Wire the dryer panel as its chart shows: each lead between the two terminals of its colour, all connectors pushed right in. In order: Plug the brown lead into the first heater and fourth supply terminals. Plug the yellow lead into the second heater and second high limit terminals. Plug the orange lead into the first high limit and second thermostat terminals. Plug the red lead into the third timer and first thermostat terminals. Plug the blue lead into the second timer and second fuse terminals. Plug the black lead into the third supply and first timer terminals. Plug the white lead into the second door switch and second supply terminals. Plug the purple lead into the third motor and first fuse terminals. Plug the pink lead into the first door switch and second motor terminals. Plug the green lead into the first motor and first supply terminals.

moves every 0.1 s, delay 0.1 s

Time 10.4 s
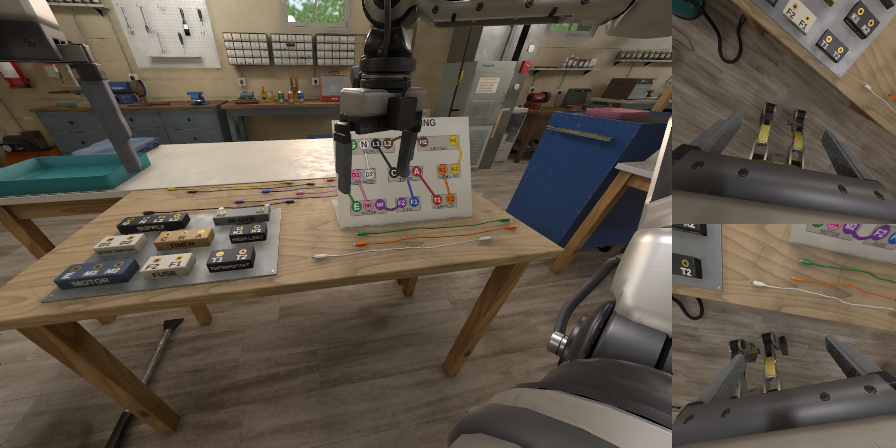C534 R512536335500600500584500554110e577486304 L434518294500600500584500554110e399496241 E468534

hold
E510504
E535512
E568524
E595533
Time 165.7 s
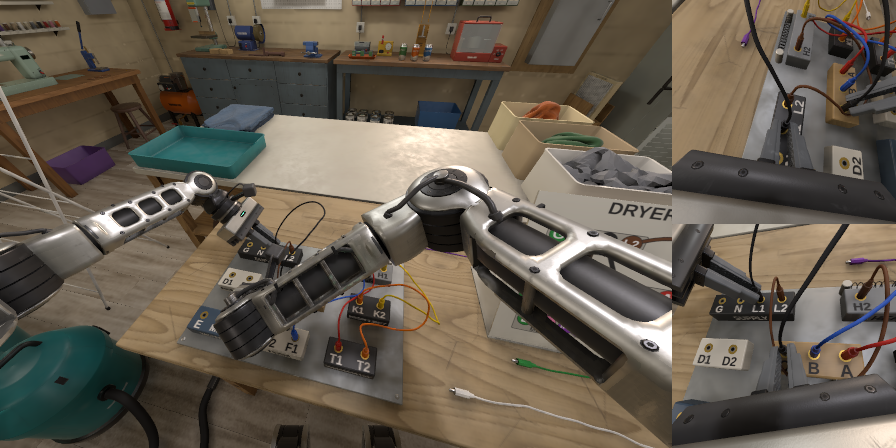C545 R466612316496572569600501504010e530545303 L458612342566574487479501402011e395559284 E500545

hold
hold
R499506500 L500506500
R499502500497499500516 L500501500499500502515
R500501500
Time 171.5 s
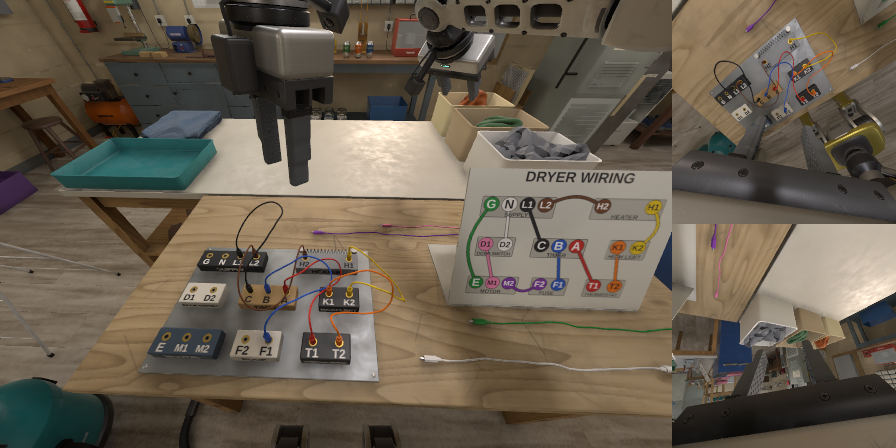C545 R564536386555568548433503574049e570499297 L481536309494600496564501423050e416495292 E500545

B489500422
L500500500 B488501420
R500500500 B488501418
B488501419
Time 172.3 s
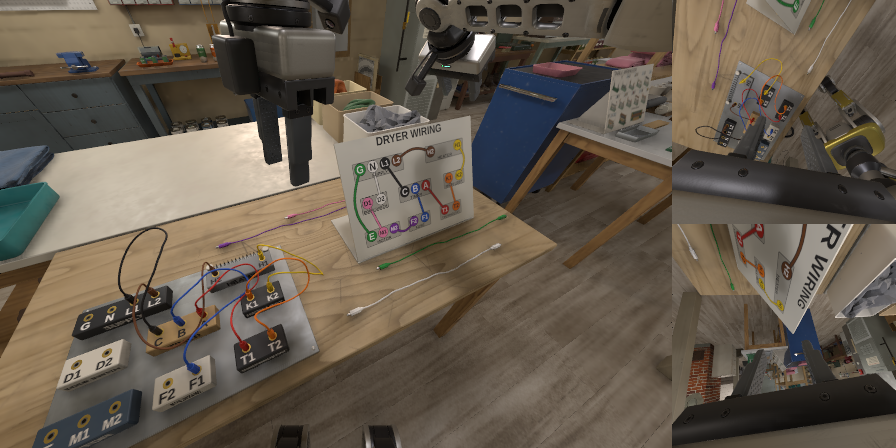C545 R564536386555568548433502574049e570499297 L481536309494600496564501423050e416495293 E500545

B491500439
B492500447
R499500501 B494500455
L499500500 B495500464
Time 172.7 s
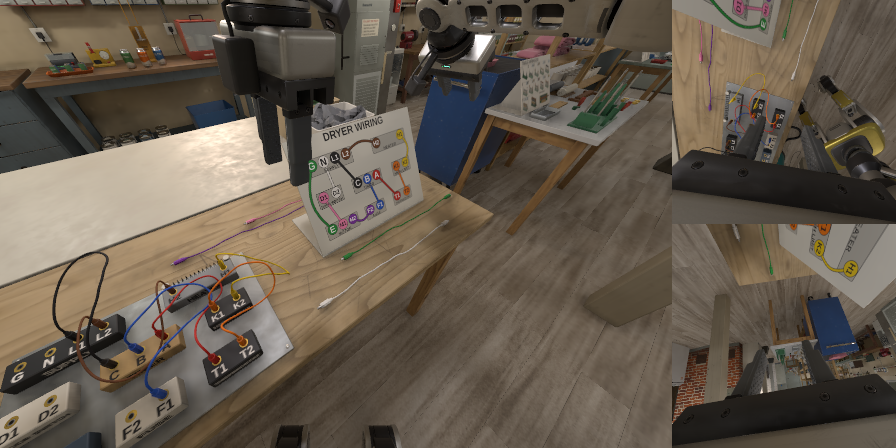C545 R564536386555568548433502574049e570499297 L481536309494600496564501423050e416495293 E500545

B496500474
R499500500 L499500500 B498500484
R498500500
R498500501
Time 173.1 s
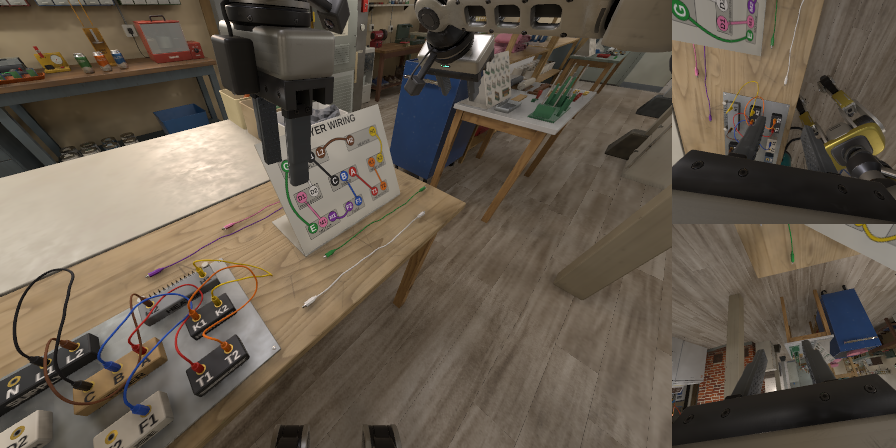C545 R564535387555568548433502574049e569499298 L481536309494600496564501423050e416495293 E500545

hold
hold
hold
hold
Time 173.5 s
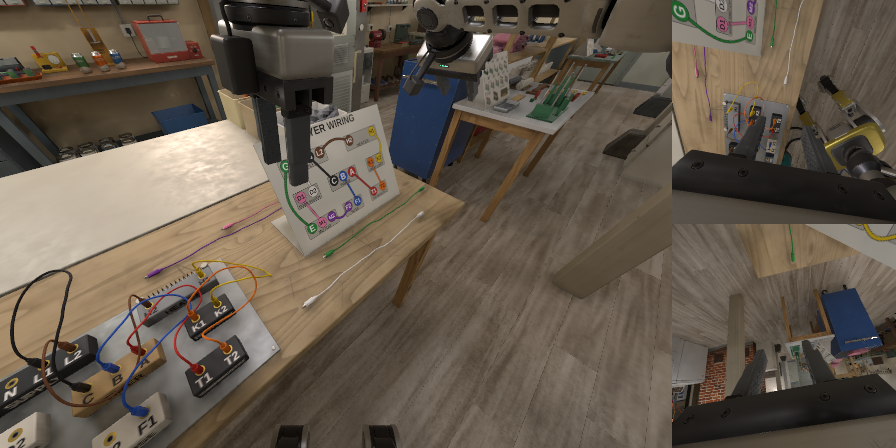C545 R563535387555568548433502574049e569499298 L481536309494600496564501423050e416495293 E500545

R500502499 L500502500499500501500
R500513496501500501500 L500512500495500506500e510501504
R501526493502500502500 L500525501489500512500e522498507
R501541493502500501500 L500539501485500517500e534498509
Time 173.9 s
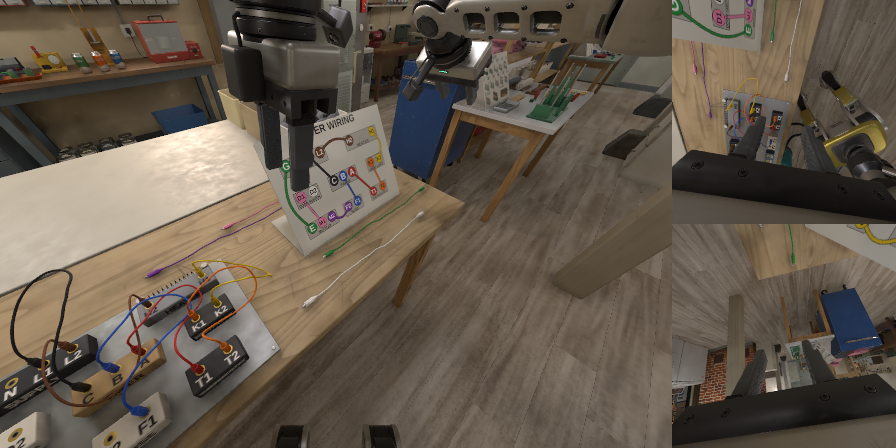C545 R563539386555568549433501574049e571500298 L481539309489599491564501423050e418495293 E500545

R501550494 L500549501483500520500e542508514
R500557496 L500555501483500521500e547517516
R500558499500501500500 L500558502484500519500e546528517
R500558500 L501557501488500515500e538535515
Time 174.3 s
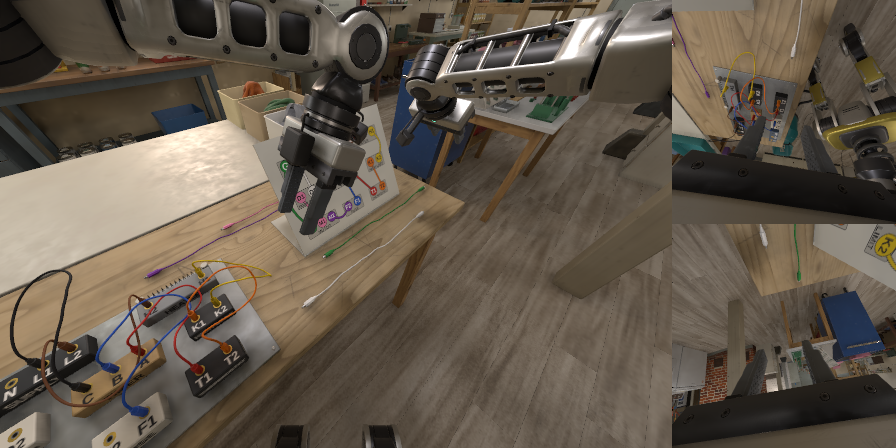C545 R564561383555567550433500574049e575506299 L481560309461586467564500423050e434498299 E500545

R499556500 L501556500491500512500e531540512
R499552499 L500553500493501509500e525540509
R500549499e497533506 L500550500494501507500e522539506
R500544500e497533505 L500544500496500505500e518534503
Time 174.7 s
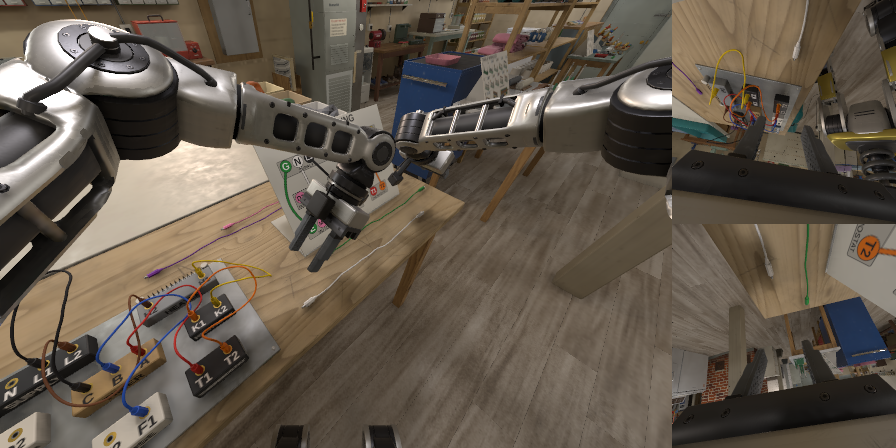C545 R563584383555567549433500575049e573518302 L481584309447573456564500423050e449515304 E500545

R500539500 L501539501497500504500e516530500
R499529500 L501531501498500503500
R500522499 L500523500499500502500
R500513500 L500512500
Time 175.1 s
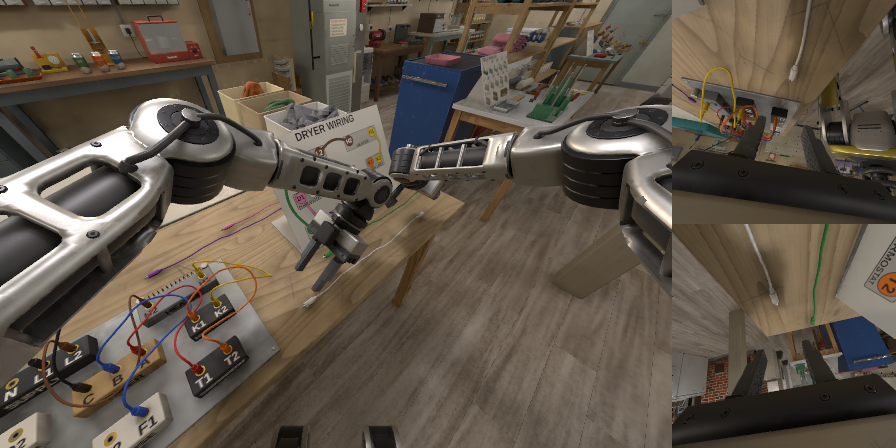C545 R563600383555567549434500575049e571529304 L481600310443567452564500423050e456528305 E500545

L500504500
hold
hold
hold
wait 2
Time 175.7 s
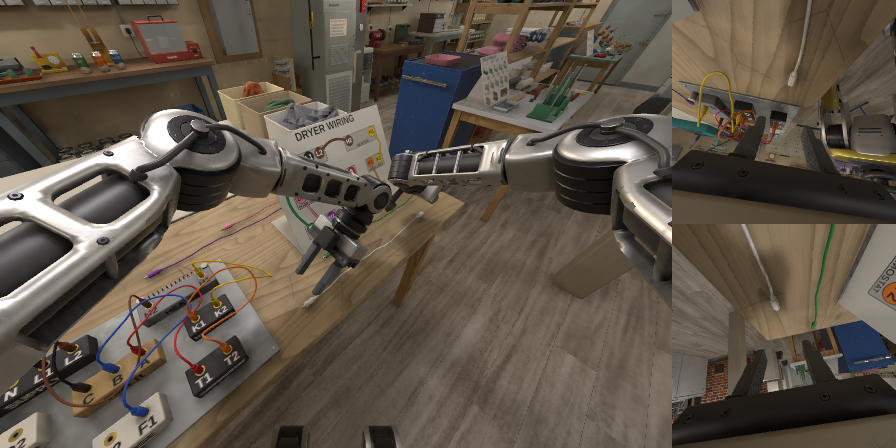C545 R563602383555567549433500575049e571531304 L481602310443567453564500423050e457531305 E500545

L500500501
hold
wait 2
R501514500500500499472 L499514499499500500472
R502527501 L499527499
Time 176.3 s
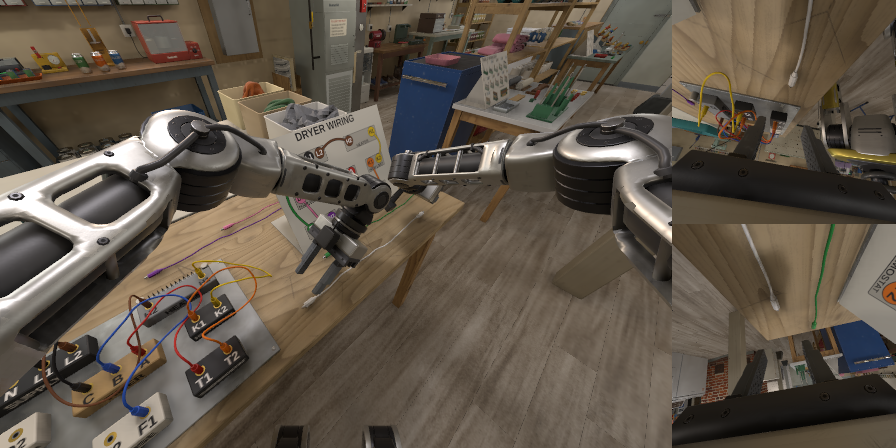C545 R563602383555567549433500575049e571531304 L481602310443567453564500423050e457531305 E500545

R502534501 L499532499
R501530501501500500500e495527498 L499530499
R500526499 L499526498
R501522500 L500522499500501500500
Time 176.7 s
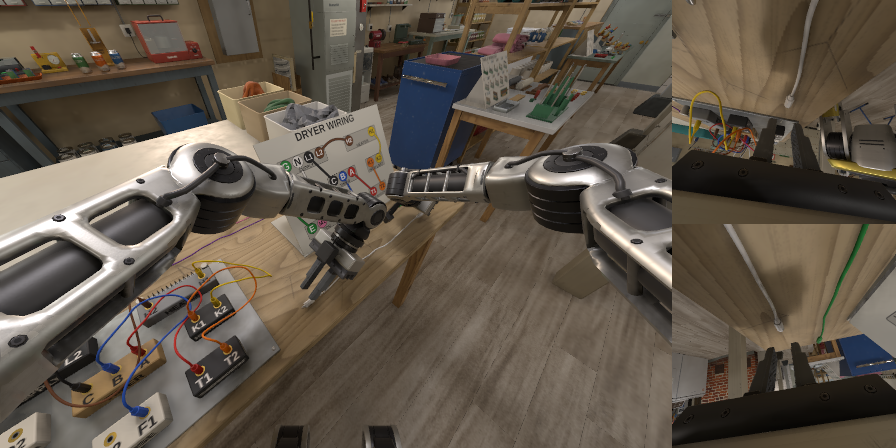C545 R564614384556567549434500575021e567541304 L481613309443567452564499423022e459540303 E500545

R500516501 L500517500
R500512500 L500512500
R500506500 L500506500
hold
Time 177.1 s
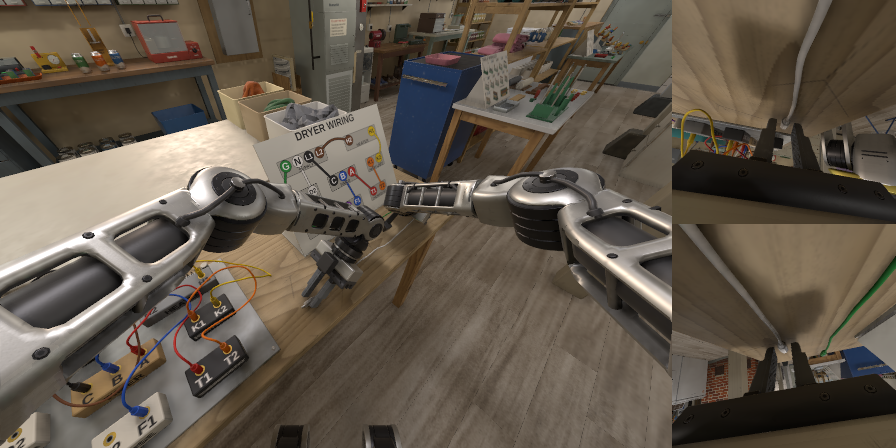C545 R564621384556567550434500575021e565546303 L481621309443566452564499423022e461546302 E500545

hold
R500501500500500500479 L500501500500500500478
hold
hold
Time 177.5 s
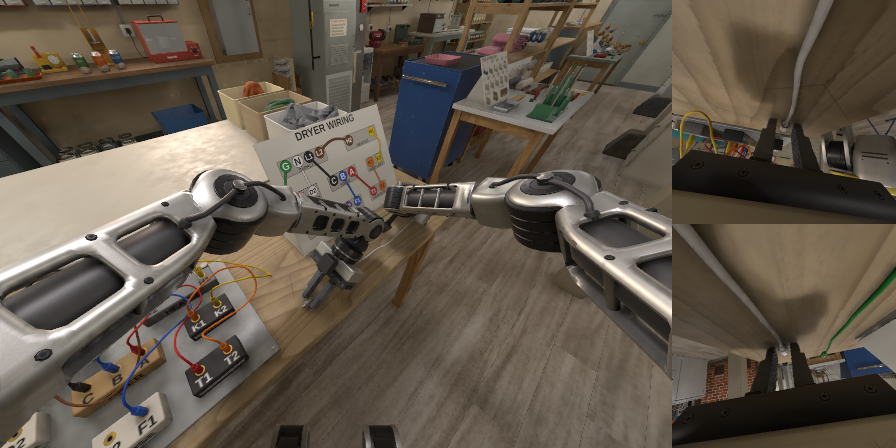C545 R564621384556566550433500575011e565547304 L481621309442566452564500423014e462546302 E500545

hold
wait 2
R499479499499500501500 L501479501502500498500
R498457498497500503500 L502457502504500495500
R497440498496500504500e523458499 L503441503506500493500
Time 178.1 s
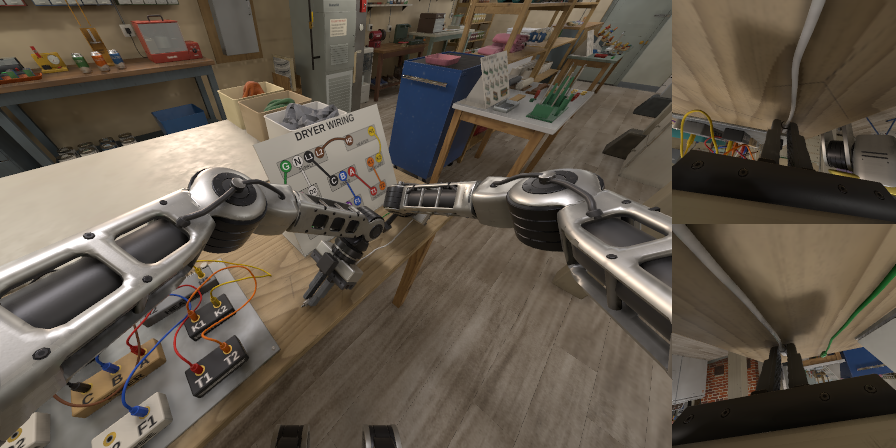C545 R564619383555567550433500575010e566545303 L481618309443567453563500423010e460543302 E500545

R496437496496500504500e519457499 L504437502506499492500
R496435496495501505500 L504436504508499489500
R496436496494501507500 L504437504511500486500
R495440496493500508500 L504443504514500482500
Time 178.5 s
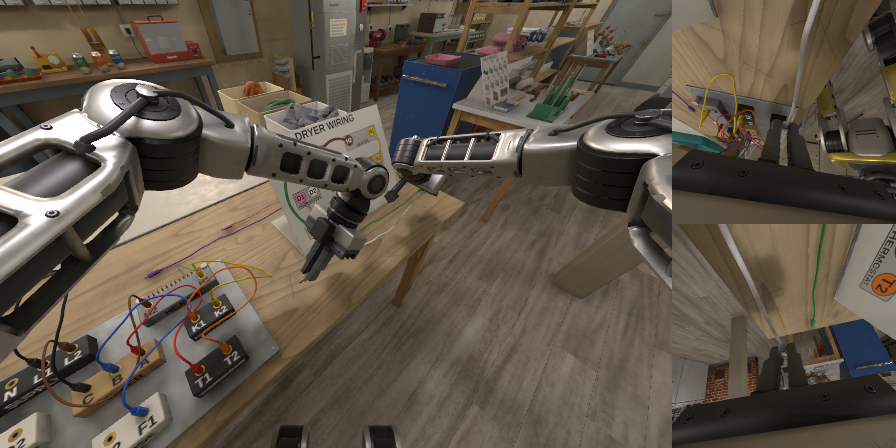C545 R562593382551573545433500575010e575528303 L482593311453579461564500423010e447522306 E500545

R494448495492501508500 L503450504517500479500
R488458490491506510500 L501460505518501477500
R481467484491513511500 L500469507518502478500
R474477478493520511500e481487504 L498478509515504480500
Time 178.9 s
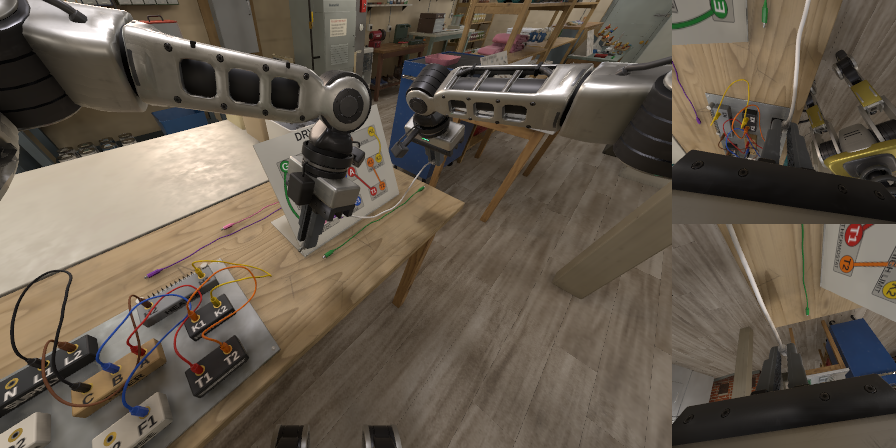C545 R559570379542584535436500577010e577517301 L484571313479596483563500422010e427505301 E500545

R470485474494525511500e480490504 L495485510512505483500
R468491472495527511500e483495504 L493492510510505486500
R467495471496527511500e488498503 L493496509508505489500
R466499470497528510500 L493499509506506491500
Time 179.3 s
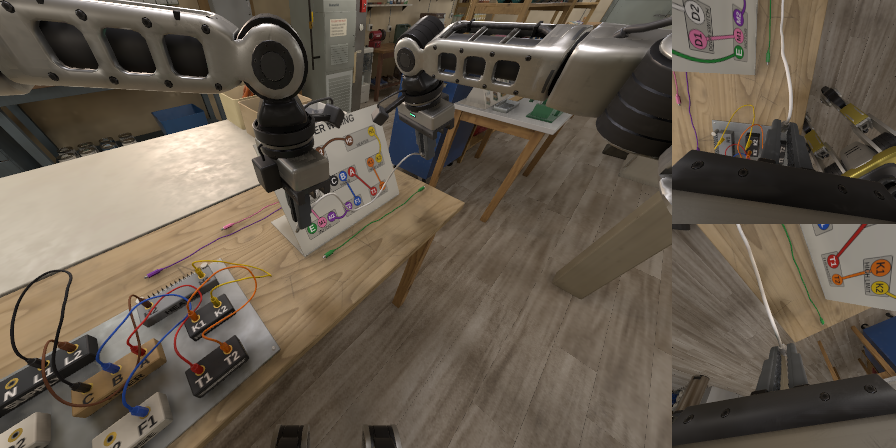C545 R547563369535593514465499594010e570513302 L482564316505600503558500418010e410503294 E500545

R466500470498528510500 L493501509505506491500
R465501470499528510500 L492501509505505492500
R466501470500529510500 L492501509505505492500e480507489
R466501470501529510500 L493501509505506492500
